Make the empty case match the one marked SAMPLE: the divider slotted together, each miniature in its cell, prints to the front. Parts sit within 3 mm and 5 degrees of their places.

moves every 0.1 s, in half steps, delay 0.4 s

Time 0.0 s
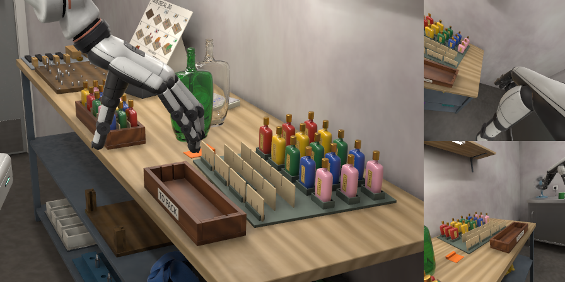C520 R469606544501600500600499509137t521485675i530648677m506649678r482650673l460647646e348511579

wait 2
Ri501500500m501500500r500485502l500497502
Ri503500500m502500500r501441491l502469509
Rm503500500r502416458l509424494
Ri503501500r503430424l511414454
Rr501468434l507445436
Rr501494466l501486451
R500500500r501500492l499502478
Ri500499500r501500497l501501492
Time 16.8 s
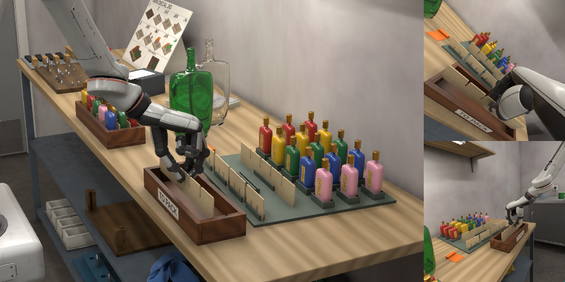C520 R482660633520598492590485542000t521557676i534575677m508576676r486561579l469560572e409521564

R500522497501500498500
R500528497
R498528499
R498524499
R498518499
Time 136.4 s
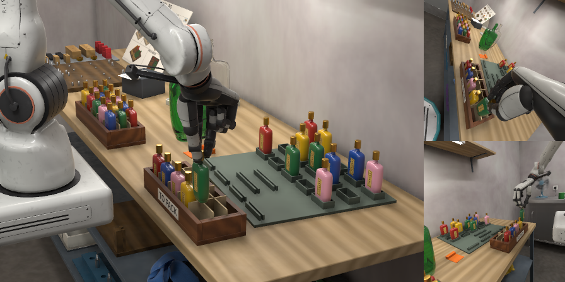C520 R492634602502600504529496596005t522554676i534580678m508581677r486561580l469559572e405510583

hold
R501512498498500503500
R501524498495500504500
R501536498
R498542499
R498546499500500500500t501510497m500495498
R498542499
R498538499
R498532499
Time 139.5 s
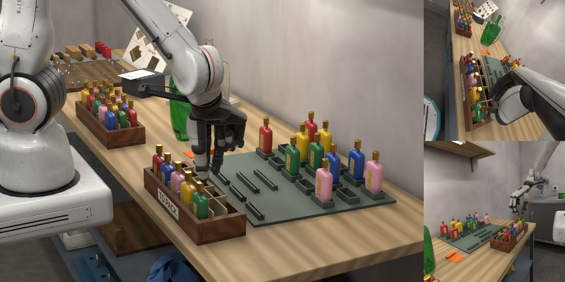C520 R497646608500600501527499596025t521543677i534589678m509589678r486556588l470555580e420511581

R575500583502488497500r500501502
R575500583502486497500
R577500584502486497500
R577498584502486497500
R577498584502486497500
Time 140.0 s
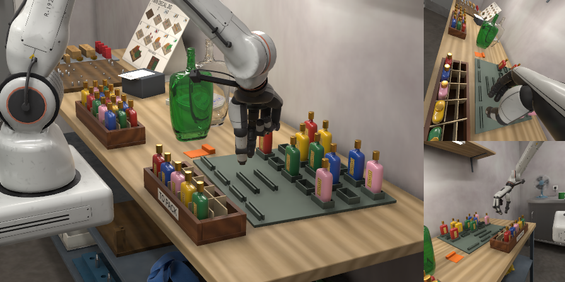C520 R518645631499600500516501599025t521543677i534589678m509589678r486557592l470556584e440515586

R577496584502488497500
R575496583502488497500
R577496584504488498500
R575498583504490498500
R572498577502492497500
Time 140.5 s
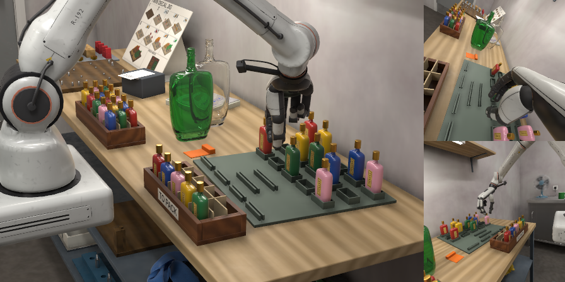C520 R539645653499600499502501600025t521543677i534590678m509589678r486557594l470555585e459527596

R562498570502494497500
R546500552502496497500
R529504532
R516502515502500497500
R506502505
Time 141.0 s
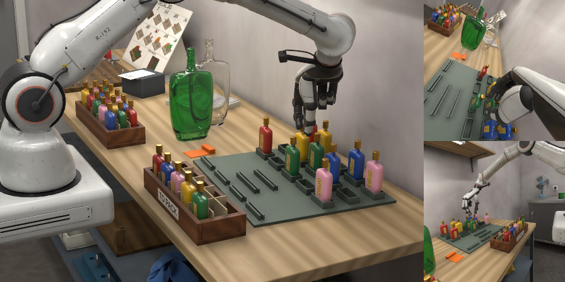C520 R557644674499600499493501600025t521543677i534590678m509589678r486557594l470555585e476546608

hold
hold
hold
hold
hold
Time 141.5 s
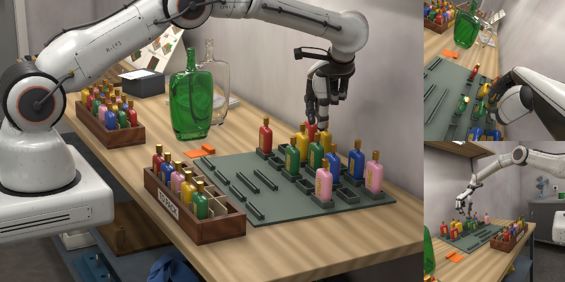C520 R566644685500600499490501599025t521543677i534590678m509589678r486557594l470555585e482558613

hold
hold
R497496498
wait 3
R498514496t500504500i500498500m500497500
R498530496t500506500i500495500m500495500
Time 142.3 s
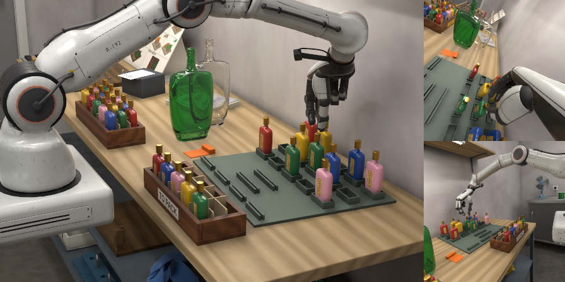C520 R566644685500600500490500600025t521543677i534590678m509589678r486557594l470555585e482557612

R497536498m500495500
R498530499t500505500i500495500m500495500
R497518498t500505500i500495500m500495500
R497510498t500505500i500495500m500495500
Rt500502500i500495500m500495500
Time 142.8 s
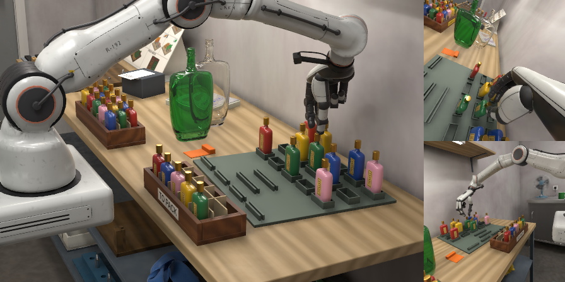C520 R566646684500600500490500599022t521545677i534589678m509588678r486557594l470555585e482558612

Rt500500499i500495500m500500499
Rt500505499i499499500m500498499
Rt500510497i499499499m500497498r500500498l500501498
Rt501513496i499498498m500495498r500500496l501500496
Rt501510497r500500496l501501496
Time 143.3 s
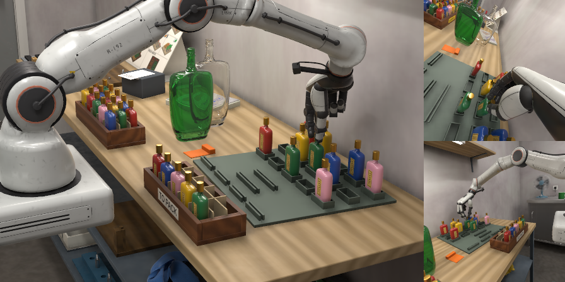C520 R566652684500600500490500600008t522551677i534580678m509580679r486557594l470555585e483559613

R498496499t500508498r500500496l501501496
R498476499i499496499r500500496l501501496
R498452499r500500496
R495420496t501510497i499495499r500501496l500501497
R488402496500498500500t501511496i499495498m500494497r499501496l500501497
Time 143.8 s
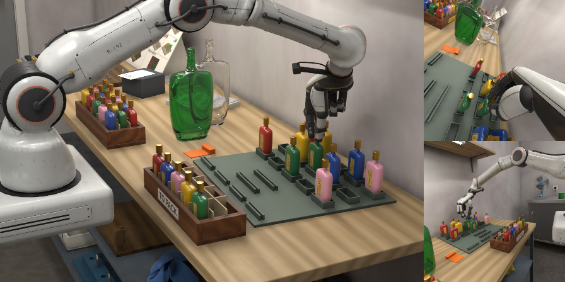C520 R566652684500600500490500600006t522553676i534580678m509580678r486557590l470556582e483559613

R476390495t501512496r499501496l500501497
R464394491500498500500r499501496l500501497
R447400487502496501500t500511497l500501497
R429410484r500502498l500501498
R412434480
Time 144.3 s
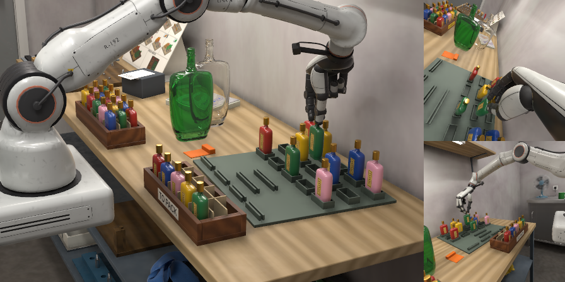C520 R565637684501600500490500599006t522553677i534580678m509580678r486558584l470557576e480553611

R399452478499496502500
R393478476r499502499
R389494473500496503500
R388510472500496503500
R388520472500496503500
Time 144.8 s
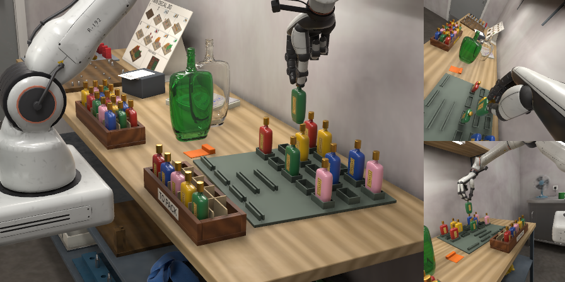C520 R549614680501600502488499599005t522553677i534580678m509580678r486559580l469559573e464533606

R389530473500496503500
R392534473
R392540473500496503500
R397540474502496501500
R398544472
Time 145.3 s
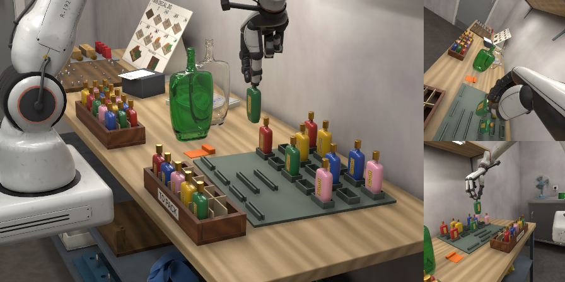C520 R520613674502600503485498599005t522553677i534580678m509580678r485561579l469559572e442517597

R399544474499498502500
R405542476499496502500
R416538479
R439528484
R464518491
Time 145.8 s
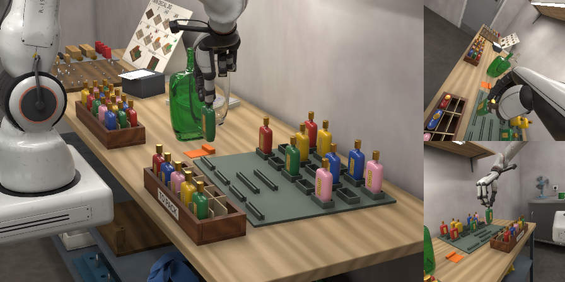C520 R492624667502600504482497598005t522553677i534580678m509580678r485561579l469559572e423511589

R485508493
R495502496
R498498499502500501500
hold
hold
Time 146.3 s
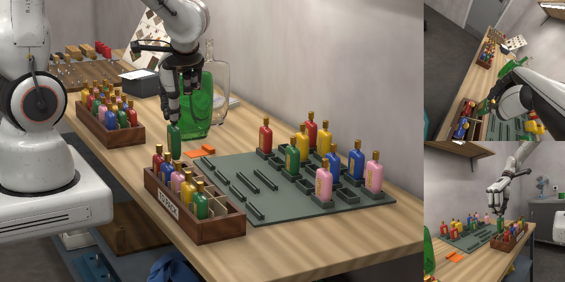C520 R474634662502600503481497598005t522553677i534580678m509580678r485561579l469559572e413510584

hold
hold
hold
hold
R501500498
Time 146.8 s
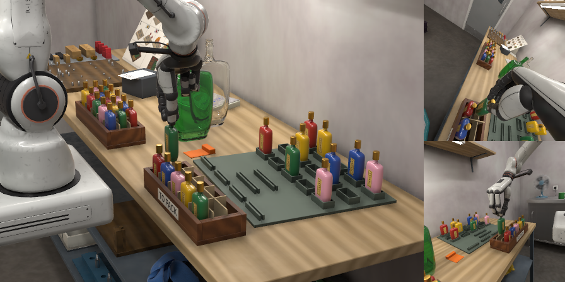C520 R473634662502600504481496598005t522553677i534580678m509580678r485561579l469559572e413510584

hold
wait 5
R498508499497494500500
R498522499493490502500
R500534500494492501500
R500540500
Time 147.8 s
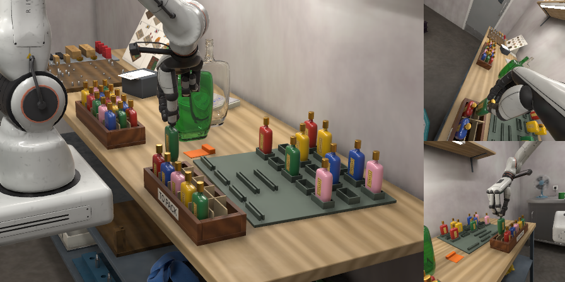C520 R473634662502600504481496598005t522553677i534580678m509580678r485561579l469559572e413510584

R498544499500500500500
R500546497
R500538497
R498530496
R500522497
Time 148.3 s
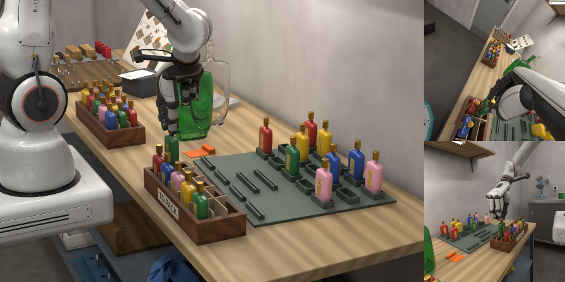C520 R473640662501600500476500597005t522553677i534580678m509580678r485561579l469559572e419511588

R500516497
hold
hold
hold
R500504500t500508498i499496499m499496499
